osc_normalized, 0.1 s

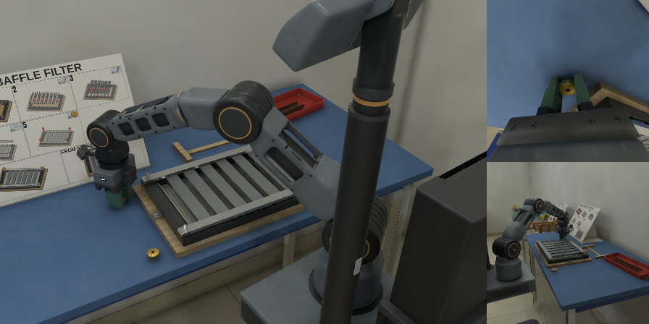R 531 296 -1, -1 0 -100, 54 -84 0, 23. Base. Camera -436 638 766, 67 -49 -56, -59 -81 1

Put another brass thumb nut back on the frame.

[0.000, 0.000, 0.061, 0.000, 0.000, 0.000, 0.99, 0.000, 0.000, 0.000]
